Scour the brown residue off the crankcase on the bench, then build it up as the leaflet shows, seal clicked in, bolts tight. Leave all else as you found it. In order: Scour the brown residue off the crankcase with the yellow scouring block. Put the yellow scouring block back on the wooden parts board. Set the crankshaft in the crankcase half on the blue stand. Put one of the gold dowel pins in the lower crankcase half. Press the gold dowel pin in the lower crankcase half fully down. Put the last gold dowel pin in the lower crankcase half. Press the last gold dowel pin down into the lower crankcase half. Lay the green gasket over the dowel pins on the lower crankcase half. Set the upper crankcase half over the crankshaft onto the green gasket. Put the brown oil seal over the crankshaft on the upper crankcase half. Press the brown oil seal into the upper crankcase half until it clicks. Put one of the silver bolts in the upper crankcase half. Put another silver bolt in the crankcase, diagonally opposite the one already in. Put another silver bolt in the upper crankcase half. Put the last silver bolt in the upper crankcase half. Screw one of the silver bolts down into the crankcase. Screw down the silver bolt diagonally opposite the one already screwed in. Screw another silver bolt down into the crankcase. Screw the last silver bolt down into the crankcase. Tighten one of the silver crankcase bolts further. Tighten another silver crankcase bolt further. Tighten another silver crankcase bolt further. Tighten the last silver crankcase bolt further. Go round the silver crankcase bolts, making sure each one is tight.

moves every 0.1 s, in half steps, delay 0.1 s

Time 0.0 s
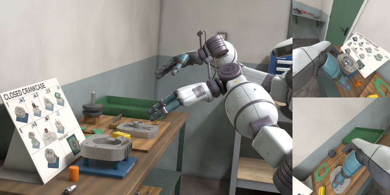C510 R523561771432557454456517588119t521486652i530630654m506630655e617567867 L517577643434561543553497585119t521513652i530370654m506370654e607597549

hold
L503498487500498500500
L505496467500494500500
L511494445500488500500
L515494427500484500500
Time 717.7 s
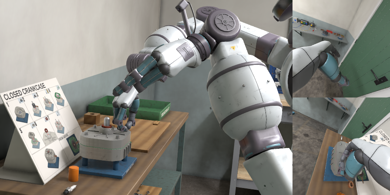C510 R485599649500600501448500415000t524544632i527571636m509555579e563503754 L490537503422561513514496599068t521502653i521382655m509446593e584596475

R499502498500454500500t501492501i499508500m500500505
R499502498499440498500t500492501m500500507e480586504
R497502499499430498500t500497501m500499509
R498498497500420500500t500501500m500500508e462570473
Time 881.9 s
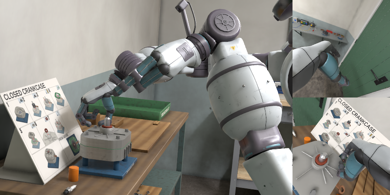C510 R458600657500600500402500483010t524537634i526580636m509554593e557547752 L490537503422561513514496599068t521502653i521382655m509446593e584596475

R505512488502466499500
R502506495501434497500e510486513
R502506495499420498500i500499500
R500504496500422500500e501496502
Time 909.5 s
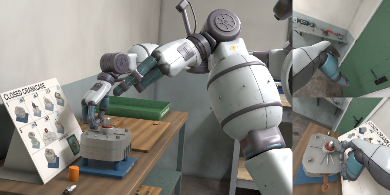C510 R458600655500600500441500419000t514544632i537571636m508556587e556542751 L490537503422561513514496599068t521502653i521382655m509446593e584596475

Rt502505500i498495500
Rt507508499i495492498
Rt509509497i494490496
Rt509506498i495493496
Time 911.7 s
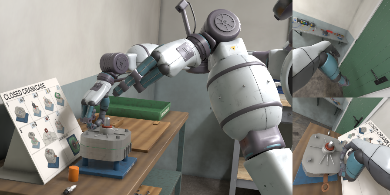C510 R458600655500600500441500419003t519541633i532574636m508556587e556542751 L490537503422561513514496599068t521502653i521382655m509446593e584596475

Rt507498501i494504500m500499506
Rt506498500
hold
Rt501497500i498504500
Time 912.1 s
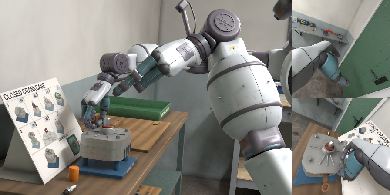C510 R458600655500600500441500419004t523541634i528576636m508555592e556542751 L490537503422561513514496599068t521502653i521382655m509446593e584596475

hold
Rt500497500
Ri499501500
hold
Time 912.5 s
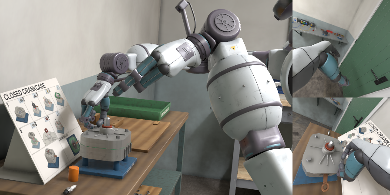C510 R458600655500600500441500419009t524537633i526579635m508555593e556542751 L490537503422561513514496599068t521502653i521382655m509446593e584596475

hold
R500498500
R500496500
hold
R500498500
hold
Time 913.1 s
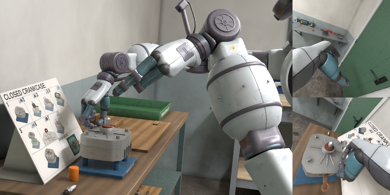C510 R458600655500600500441500419010t524537633i526579635m508555593e556542751 L490537503422561513514496599068t521502653i521382655m509446593e584596475

hold
R500476500
R502452499
R505426493e497460499
R513424482500496500500e496458497
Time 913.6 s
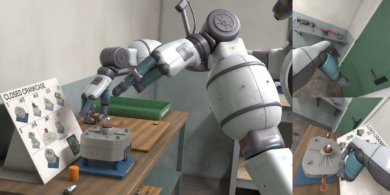C510 R458594655500600500441500419010t524537633i526579635m508555593e556540752 L490537503422561513514496599068t521502653i521382655m509446593e584596475

R519438469500482500500e489472488
R530468458499468498500
R534488449499460498500
R539498442499460498500
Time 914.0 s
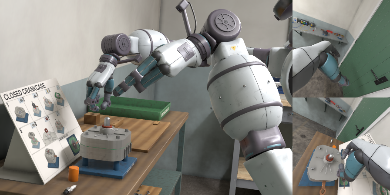C510 R463583648500600500454500411010t524537633i526579635m508555593e554535750 L490537503422561513514496599068t521502653i521382655m509446593e584596475

R543500437500460500500
R545500436500460500500e474510466
R543498437500460500500e472506463
R541502443499462498500e474510462
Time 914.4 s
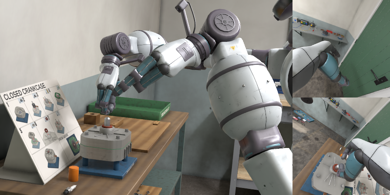C510 R471583636499600500480500402010t524537633i526579635m508555593e550538744 L490537503422561513514496599068t521502653i521382655m509446593e584596475

R533506452499464498500e478514464
R525512463499470498500
R519524473501480497500
R515532478500488500500
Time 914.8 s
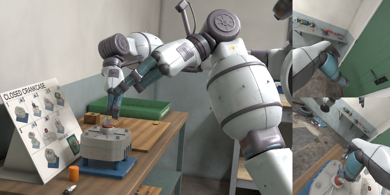C510 R478585626500600500504500400010t524537633i526579635m508555593e545541737 L490537503422561513514496599068t521502653i521382655m509446593e584596475

R510540485
R505548493
R502546499e503522501
R500538500e500514500
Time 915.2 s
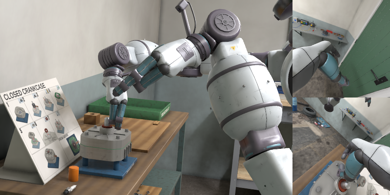C510 R479593624500600500507500400010t524537633i526579635m508555593e545546735 L490537503422561513514496599068t521502653i521382655m509446593e584596475

R500522500
hold
hold
hold
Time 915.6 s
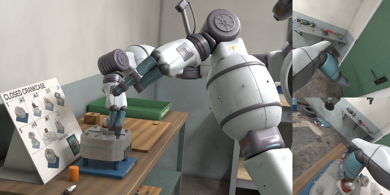C510 R479597624500600500507500400010t524537633i526579635m508555593e545548735 L490537503422561513514496599068t521502653i521382655m509446593e584596475

hold
R500504500
R500508500
R502512499502500499500
R502512499
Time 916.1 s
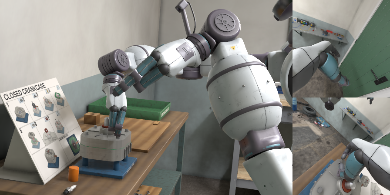C510 R479597624500600500507500400010t524537633i526579635m508555593e545548735 L490537503422561513514496599068t521502653i521382655m509446593e584596475

R502512499
R502512499
R502510499
R502510499
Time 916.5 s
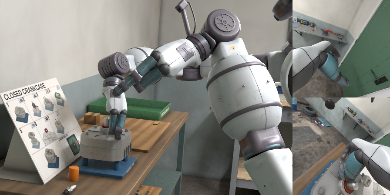C510 R480600624500600500507500400010t524537633i526579635m508555593e545549735 L490537503422561513514496599068t521502653i521382655m509446593e584596475

R500508500
hold
R500506500
hold
hold
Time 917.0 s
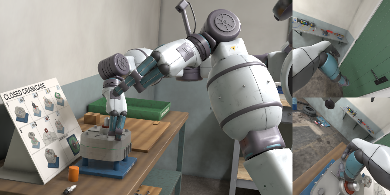C510 R480601623500600500507500400010t524537633i526579635m508555593e545550735 L490537503422561513514496599068t521502653i521382655m509446593e584596475

R501500502
hold
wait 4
Rt500504500i500497500
R500500500t500506500i500495500
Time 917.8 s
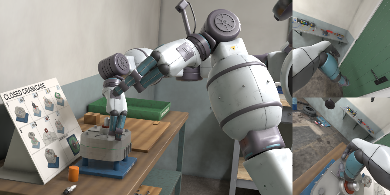C510 R480601623500600500507500400010t524537633i526579635m508555593e545550735 L490537503422561513514496599068t521502653i521382655m509446593e584596475

R500500500500502500500
Ri500495500
R498500501500502500500t500497500i500495500
R500500500500504500500i500495500
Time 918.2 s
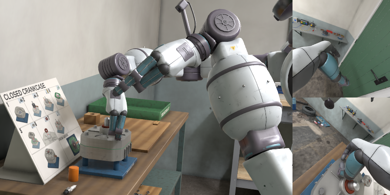C510 R480601623500600500506500400002t524542633i527573635m508555593e545550735 L490537503422561513514496599068t521502653i521382655m509446593e584596475

R500500500500522500500i500495500
R501500502500538500500i500495500
R501500502498530501500t500501500i500498500
R501502502498514501500t501507498i501496497m500500499
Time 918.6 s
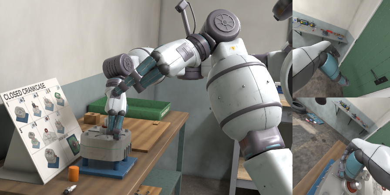C510 R480600623500600500489500401003t524539633i527569636m508555593e546548738 L490537503422561513514496599068t521502653i521382655m509446593e584596475

Rt501513496i502490494m500499496
R499502503t502518492i503484490
Rt502517492i504483489m500500496
R501502502500510500500t502517492i503482489m500500496
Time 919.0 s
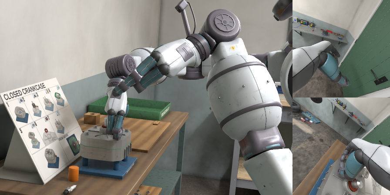C510 R480600623500600500486500401000t525543633i529569636m508554589e547548739 L490537503422561513514496599068t521502653i521382655m509446593e584596475

R502502503502530499500m500500496e510478517
R499500503502536499500m500500496
R501500502500522500500m500500496
R501502502
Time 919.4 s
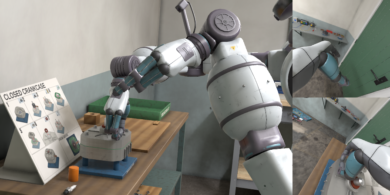C510 R480600624500600500469500405000t524544633i528569636m508554584e548545741 L490537503422561513514496599068t521502653i521382655m509446593e584596475

Ri503481488m500500496
hold
hold
R501502502502520499500m500501498
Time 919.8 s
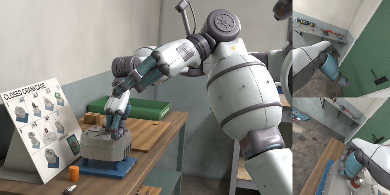C510 R480600624500600500468500405000t524544633i527570637m508554580e549545742 L490537503422561513514496599068t521502653i521382655m509446593e584596475

R501502502502538499500
R501502502500532500500
Re503488505
hold
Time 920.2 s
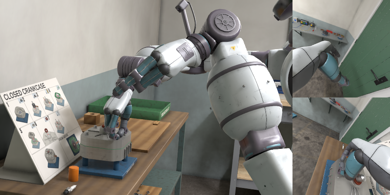C510 R480600624500600499452500412000t524544633i527570637m508555579e550543744 L490537503422561513514496599068t521502653i521382655m509446593e584596475

hold
hold
R501502502502522499500
R502502503502540499500
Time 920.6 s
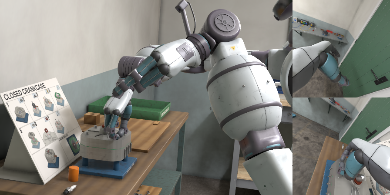C510 R480600624500600499451500413000t524544633i527569637m508555579e550542744 L490537503422561513514496599068t521502653i521382655m509446593e584596475

R504502503500532500500
R503502501500514500500
hold
hold
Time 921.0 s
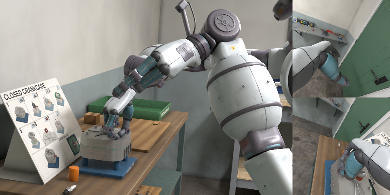C510 R480600624500600499435500424000t524544633i527570637m508555579e550540745 L490537503422561513514496599068t521502653i521382655m509446593e584596475

hold
R503502501502520499500
R504502503502538499500
R504502503501532502500
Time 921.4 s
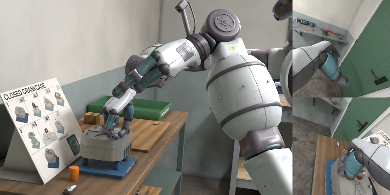C510 R480600624501600500429500429000t524544633i527570637m508555579e550539745 L490537503422561513514496599068t521502653i521382655m509446593e584596475

R503502501501514502500
hold
hold
hold
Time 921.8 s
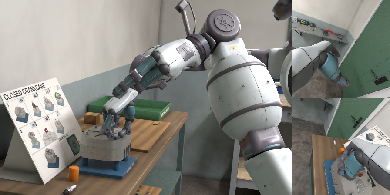C510 R480600624500600500422500437000t524544633i527570637m508555579e550539744 L490537503422561513514496599068t521502653i521382655m509446593e584596475

R503502501502520499500e495492496
R504502503501538497500
R503502501500532500500
R503502501500514500500
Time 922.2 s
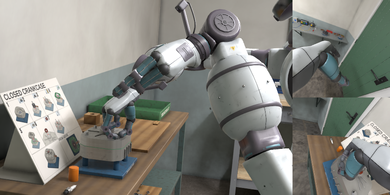C510 R480600624500600500413500450000t524544633i527570637m508555579e549538743 L490537503422561513514496599068t521502653i521382655m509446593e584596475

hold
hold
hold
R504502500500520500500
R504502500500538500500e489498483
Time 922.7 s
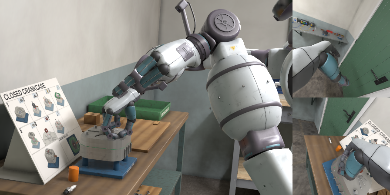C510 R480600624500600500412500452000t524544633i527570637m508555579e549539743 L490537503422561513514496599068t521502653i521382655m509446593e584596475

R504502500500532500500
hold
R504502500502504499500
hold
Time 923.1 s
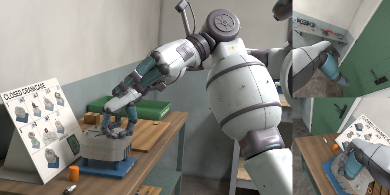C510 R480600624500600499405500469000t524544633i527570637m508555579e548539741 L490537503422561513514496599068t521502653i521382655m509446593e584596475

hold
hold
R504502500500520500500
R504502500500538500500
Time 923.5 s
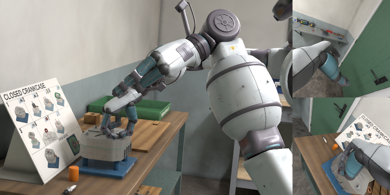C510 R480600624500600500405500470000t524544633i527570637m508555579e547538740 L490537503422561513514496599068t521502653i521382655m509446593e584596475

R506502499500532500500
hold
hold
hold
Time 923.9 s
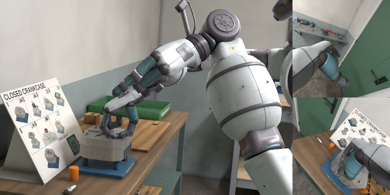C510 R480600625500600499401500488000t524544633i527570637m508555579e545539738 L490537503422561513514496599068t521502653i521382655m509446593e584596475

R504504500502520499500
R506504499502538499500e481498470
R505504497502532499500
hold
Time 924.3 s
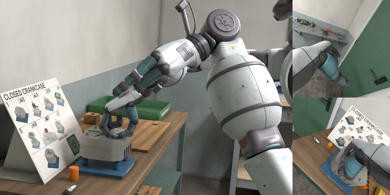C510 R480600625500600500400500501000t524544633i527570637m508555579e544539735 L490537503422561513514496599068t521502653i521382655m509446593e584596475

hold
hold
hold
R505504497499522498500
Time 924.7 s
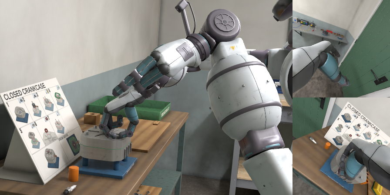C510 R480600625500600500400500507000t523544633i527570637m508555579e543539733 L490537503422561513514496599068t521502653i521382655m509446593e583596475

R506504499499540498500
R505504497502532499500
R505504497502514499500t504515492i504481487
hold
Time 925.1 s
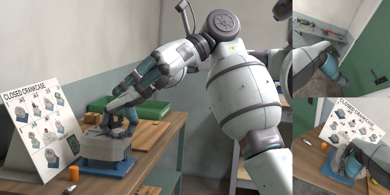C510 R480600625500600499403500523000t523544633i527570637m508555579e540540729 L490537503422561513514496599068t521502653i521382655m509446593e583596475

hold
hold
R505504497502520499500e489496476
R505504497500538500500t503517491i504480488
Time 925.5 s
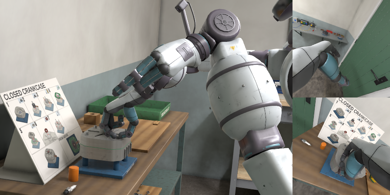C510 R480600625500600500403500526000t523544633i527570637m508555579e540540728 L490537503422561513514496599068t521502653i521382655m509446593e583596475

R506504494500532500500
hold
R505504497
hold
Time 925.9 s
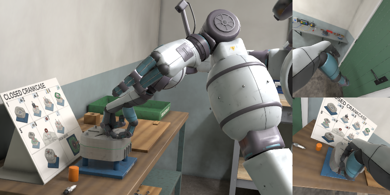C510 R481600625499600500410500543000t523544633i527570637m508555579e538541724 L490537503422561513514496599068t521502653i521382655m509446593e584596475

hold
R500500500500500500500
hold
hold
R502500499
R500500500
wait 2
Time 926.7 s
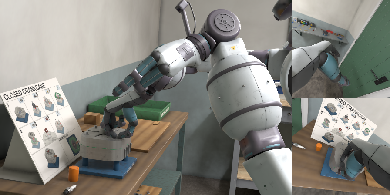C510 R480600625499600500410499543000t523544633i528569637m508555579e538541724 L490537503422561513514496599068t521502653i521382655m509446593e584596475

hold
Rt503513494i503486492
Rt501504498i501496498
Rt499500500i498501500
Rt499499500
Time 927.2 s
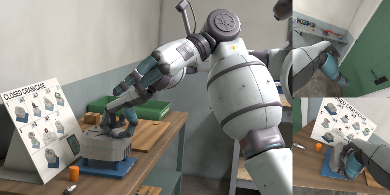C510 R481600625499600500410499543000t524544633i532567637m508555579e538541724 L490537503422561513514496599068t521502653i521382655m509446593e584596475

Rt500498500i498502500
Rt500498500i499502500
Rt501496500i500504500
Rt501492500i499509499m500499505
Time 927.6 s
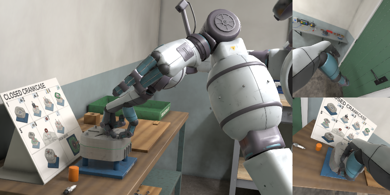C510 R480600625499600500410500543001t523542633i527571637m508555579e538541724 L490537503422561513514496599068t521502653i521382655m509446593e584596475

Rt501492500i499509499m500500507
Rt501496500i499506499m500501509
Rt501500500i499502499m500500508
Rt500503500i500500499m500499506
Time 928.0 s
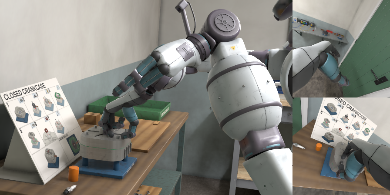C510 R480600625499600500410500543013t524535633i526580636m508555587e538541724 L490537503422561513514496599068t521502653i521382655m509446593e584596475

Rm500499504
R503500498m500500503
R504502495502500499500
hold
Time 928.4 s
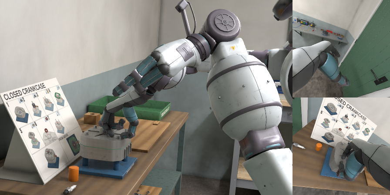C510 R481600625499600500410500543010t524537633i526580635m508554592e538541724 L490537503422561513514496599068t521502653i521382655m509446593e584596475

hold
hold
hold
R499498503
R497496504499494498500
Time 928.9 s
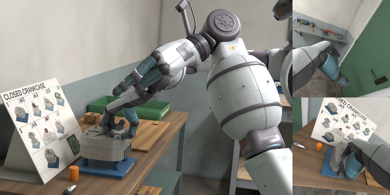C510 R481600624500600500410500543010t524537633i526580635m508555593e538541723 L490537503422561513514496599068t521502653i521382655m509446593e584596475

R497498502499464498500
R497500502497430499500e532492562
R497500504498410501500
R499498503497406502500e546494578
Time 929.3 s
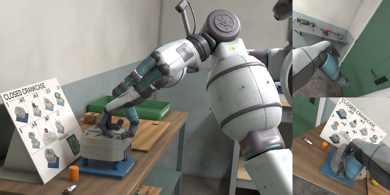C510 R480600625501600501401501513010t524537633i526580635m509555593e541540729 L490537503422561513514496599068t521502653i521382655m509446593e584596475

R498500501497408502500
R496498497496410500500e534492552
R496498497497416499500e525478537
R497498499497422499500
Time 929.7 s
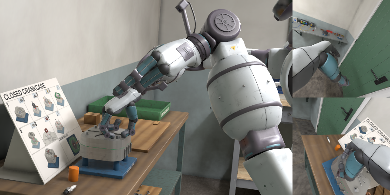C510 R480600624500600501413501451010t524537633i526580635m509555593e548539742 L490537503422561513514496599068t521502653i521382655m509446593e584596475

R497496499496426500500
R499502498497428499500e502514503
R497500499497430499500
R499500498497452499500
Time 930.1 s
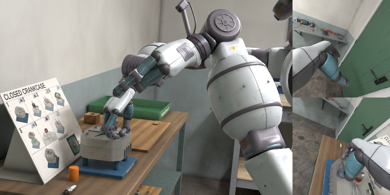C510 R480600624500600501448500415010t524537633i526580635m509555593e550537744 L490537503422561513514496599068t521502653i521382655m509446593e584596475

R499502498497488499500
R500502500499508498500
R500500500500508500500
hold
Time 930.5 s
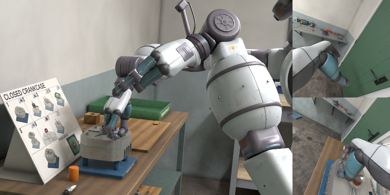C510 R480600624501600500457500410010t524537633i526580635m509555593e549540744 L490537503422561513514496599068t521502653i521382655m509446593e584596475

R500500500
hold
Ri500498500
R500502500t500503500i500495500
